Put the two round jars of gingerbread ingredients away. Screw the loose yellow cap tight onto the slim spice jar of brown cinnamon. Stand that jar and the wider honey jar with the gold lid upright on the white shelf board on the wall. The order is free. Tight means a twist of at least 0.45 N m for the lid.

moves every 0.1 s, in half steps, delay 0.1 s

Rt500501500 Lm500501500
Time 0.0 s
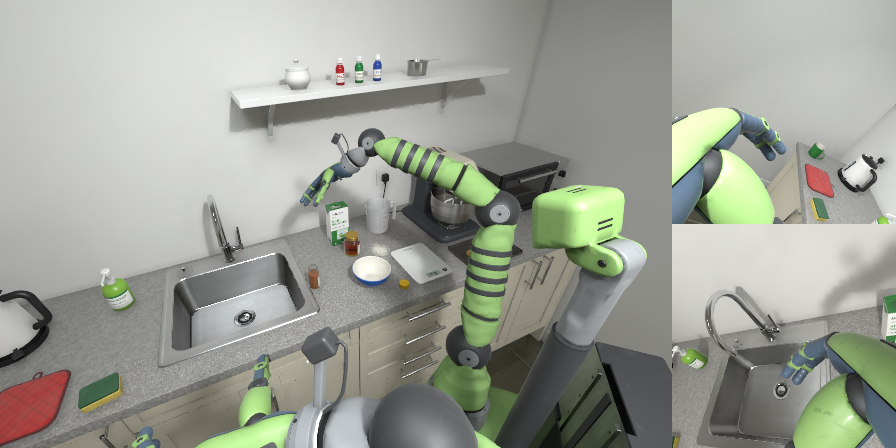C532 R475609455438560449466539586118t515472641i523610644m506610644e597602418 L457589299445548568577498563118t515527641i523390644m506390644e574616231

R491496497501498504500t500504502i500495500m500495500 L494504503498502498500t500495502i500506500m500506500
R479492493500496510500t500505502 L483514509495506497500t500489502i500512500m500512500
R454484487499494522500t500508501i500495500m500495500 L463532524489512496500t500489502i500512500m500512500
R428476478497492537500t500505501i500495500m500495500 L441552539483518492500t500492503i500512500m500512500
R405466476495492549500t500503500i500495500m500495500 L424574558476526489500t500490500i500512500m500512500
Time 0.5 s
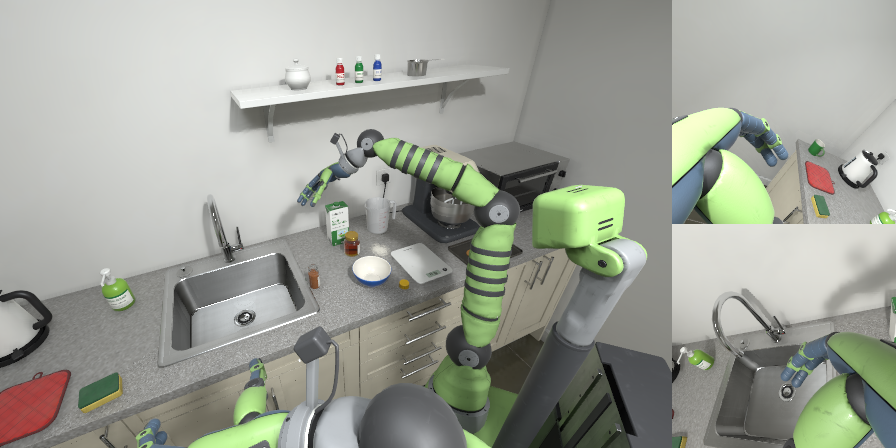C532 R472608454436557448463537585112t515478643i523605644m506606644e596602418 L455591301447550569579499561102t515517643i523401644m506401644e571615230

R393458478494494557500 L414592574472532488500t500492499i500512500m500512500
R393454486493502562500 L414606586468536487500i500512500m500512500
R401454499493510562500 L419614595466538489500t500495500i500505500m500505500
R413460515493520560500 L430620600464538489500t500492499i500505500m500505500
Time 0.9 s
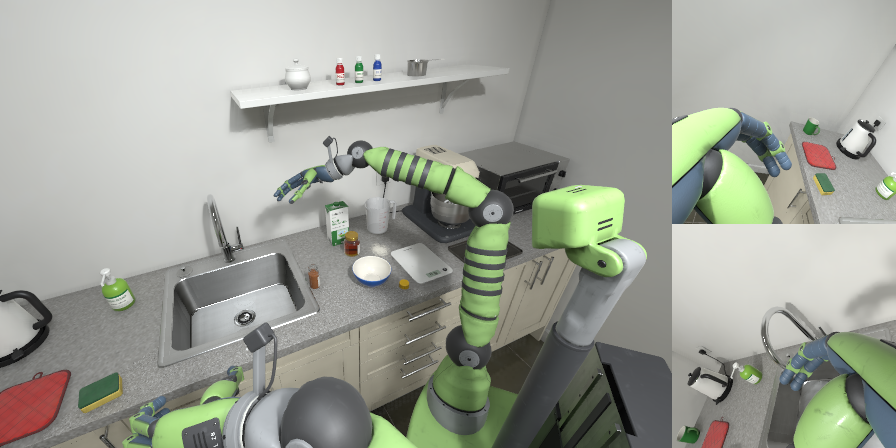C532 R456601451425536444450527583104t515481643i523600644m506601644e593602420 L443605311462563568588502548079t515510646i523416644m506416644e558609232

R426468529492528554500 L439624602462538492500t500491500
R443482541491534546500 L452618598465536493500t500493501i500502500
R458494547491536536500 L464608586469534495500t500497500
R469502549490536530500 L475596577471530496500t500497500
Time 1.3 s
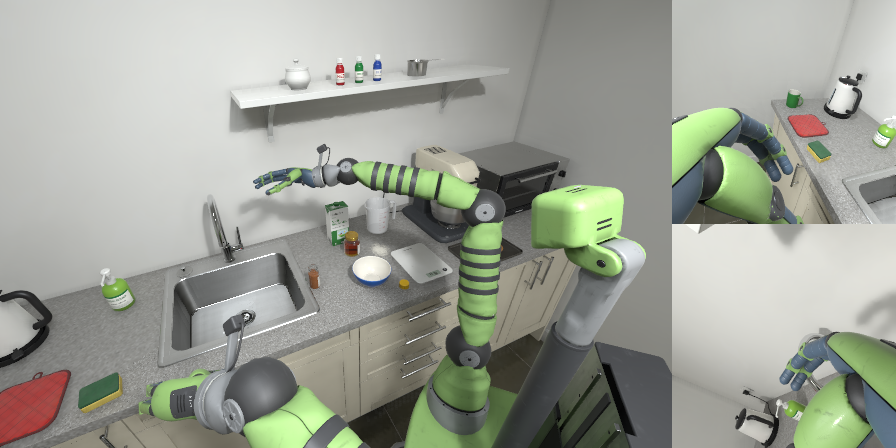C532 R442594455412509453454516588104t515481643i523600644m506601644e589602421 L433625327479578559596504528066t515502645i523420644m506420644e541604239

R480504541493532523500 L483580563475526498500i500503500m500501500
R489508534494526515500 L489564550482520499500t500492502i500507499m500503499
R496512529495522509500 L495548537486516500500t500499500i500499500m500499500
R500514524495520505500 L499540531488514500500i500497500m500499500
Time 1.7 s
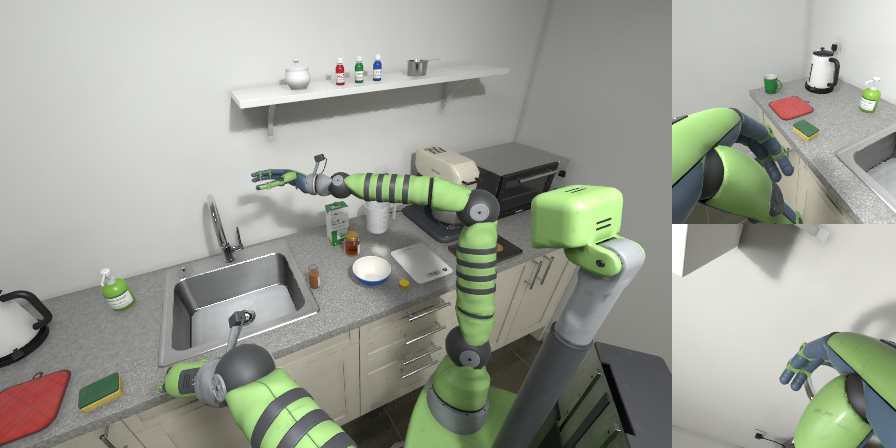C532 R437594463405494469468514594104t515481643i523600644m506601644e586603422 L430640338489586549599505512060t515497645i523424644m506422644e530602245

R500514524496520503500 L498538529488512500500
R500516524496518503500 L498538529488512500500
R500514526497518505500e487498494 L498538529490512500500
R503526536495526505500 L500554538484516500500
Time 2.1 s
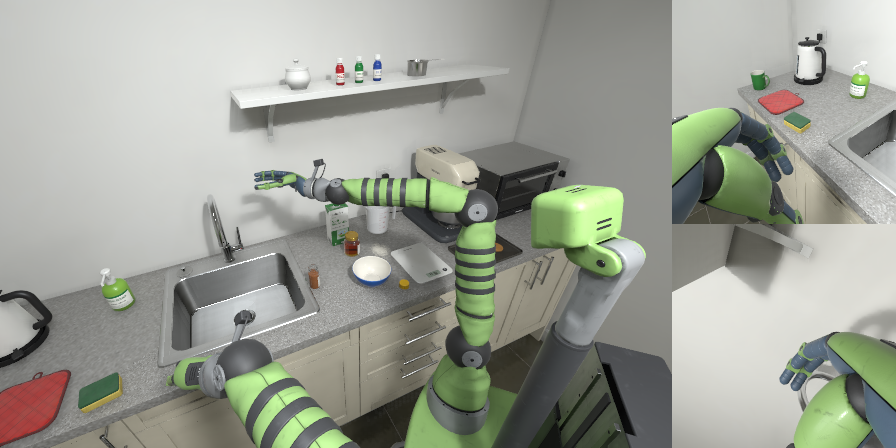C532 R436596468403491479478515596104t515481643i523600644m506601644e585603422 L429647342493590544600506505061t515497645i523421644m506421644e525601248

R513546557492542503500 L501586559474526500500
R524578577490560498500 L504618578464536501500
R539604587489570492500 L509638590456544503500
R557618582487572484500 L517640586454546505500
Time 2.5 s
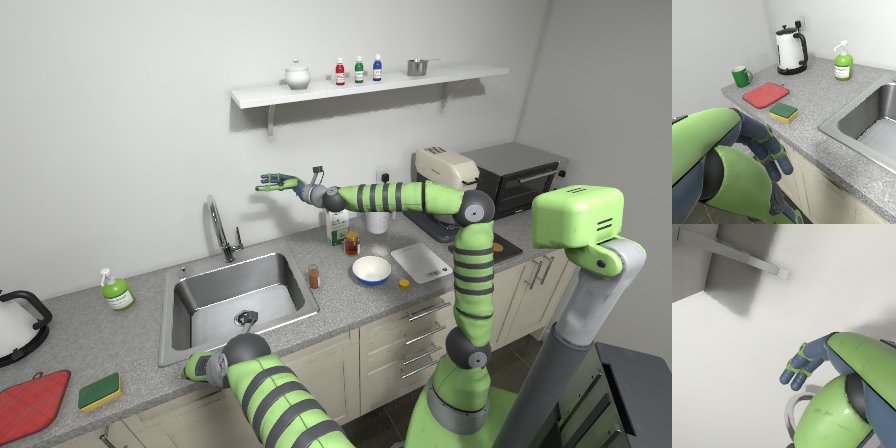C532 R437602476401489498496519598104t515481643i523600644m506601644e582602421 L429659350498595533600505492061t515497645i523421644m506421644e517601254

R572626574487572478500 L521634576456544505500
R582630562488568472500 L521612560462538504500
R591630551487566468500 L518586542472530504500
R599628540486562464500 L514554526482520503500
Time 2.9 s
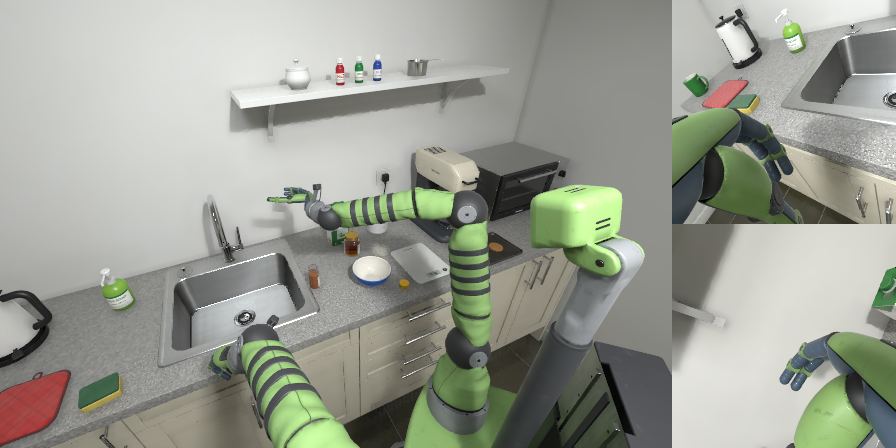C532 R447622491407500537536523590104t515481643i523600644m506601644e578602420 L432681362501600508594502467061t515497645i523421644m506421644e504603267

R607626528486560460500 L508528513
R614622517488558457500 L505510505496506501500
R619618508487556455500 L502502500
R624614502487554455500
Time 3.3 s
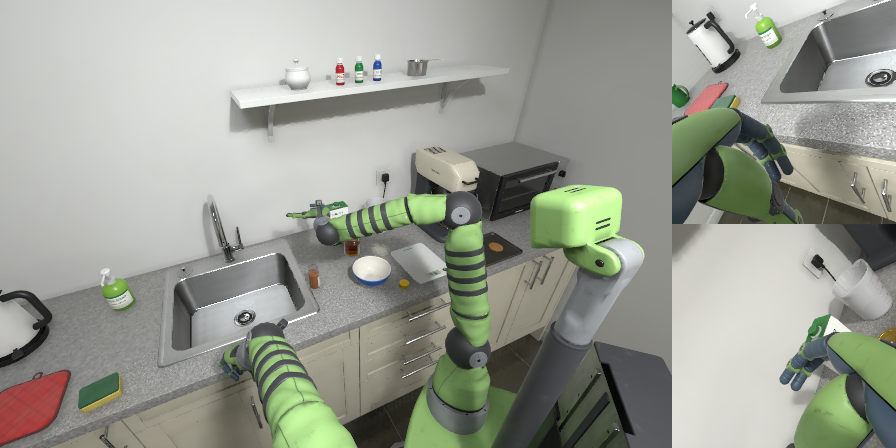C532 R464644499426521564567518572104t515481643i523600644m506601644e574602420 L433688365500600500591500459061t515497645i523421644m506421644e500604272

R627610497485552454500
R632606492485550454500
R632604490485548452500
R628600493487544455500
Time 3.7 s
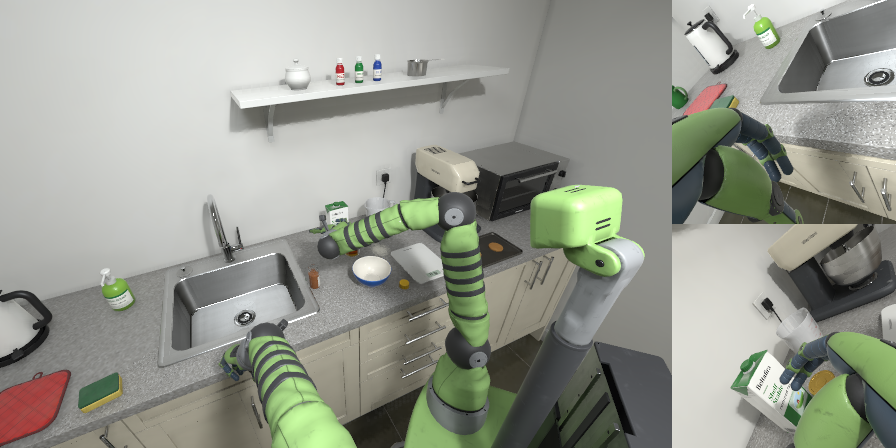C532 R485663500454541579587503549104t515481643i523600644m506601644e571603420 L433688365500600500591500458061t515497645i523421644m506421644e500604272

R619596498488536461500
R598586506490528471500
R571568512491518483500
R544546512495510491500
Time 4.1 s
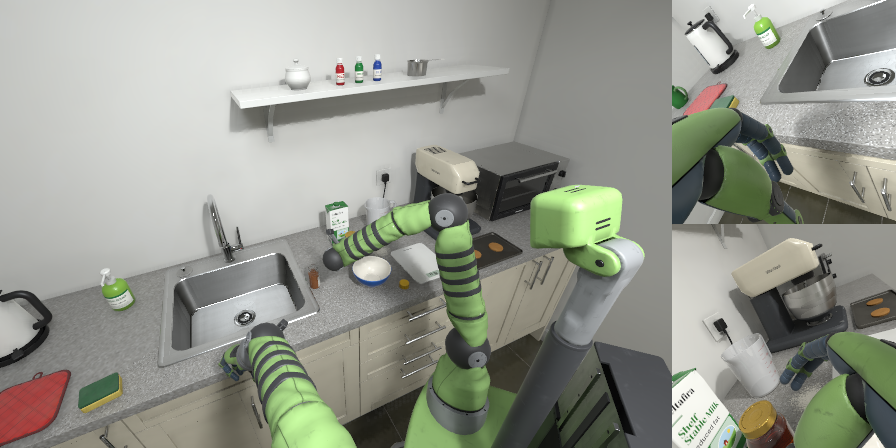C532 R506680499482553583594486530104t515481643i523600644m506601644e566604421 L433688365500600500591500458061t515497645i523421644m506421644e500604272

hold
R510510502
hold
hold
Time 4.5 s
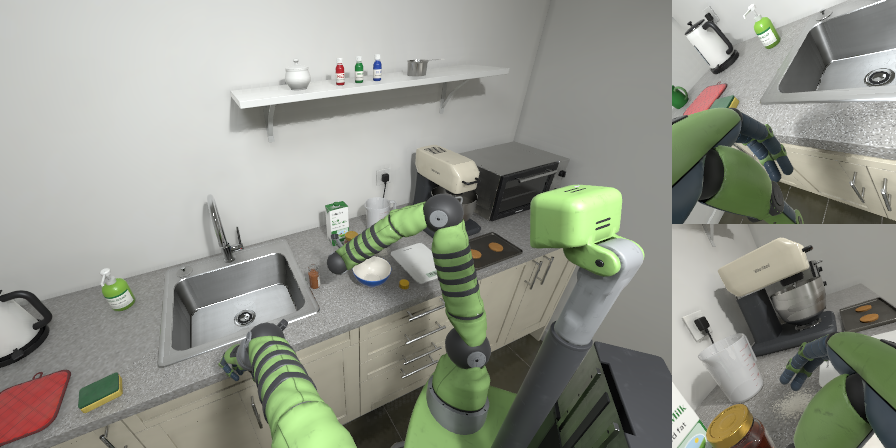C532 R512686501488556582595483526104t515481643i523600644m506601644e564605422 L433688365500600500591500458061t515497645i523421644m506421644e500604271

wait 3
R502496498 L502498498
hold
L504496497
hold
hold
L502498498
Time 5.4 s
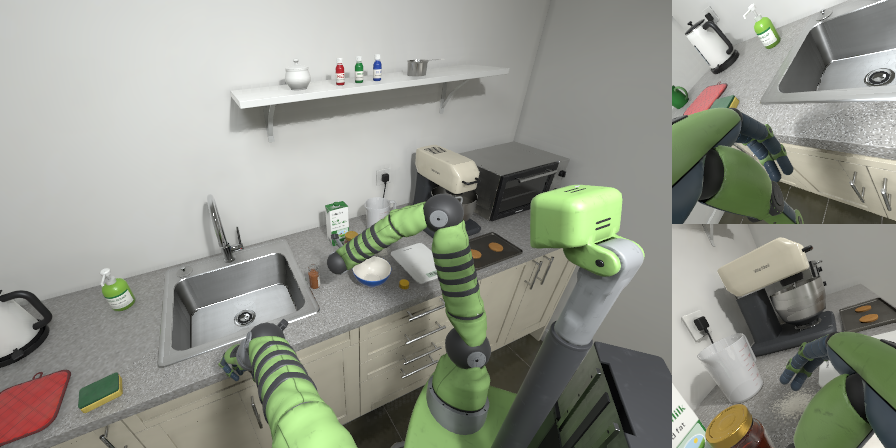C532 R512686501488556582595483526104t515481643i523600644m506601644e564605422 L434688364500600500591500458061t515497645i523421644m506421644e500604271

hold
R502498500
R499504508500502500500
R497510519500504500500
R490524540500508500500e448514502
R487534559500510500500
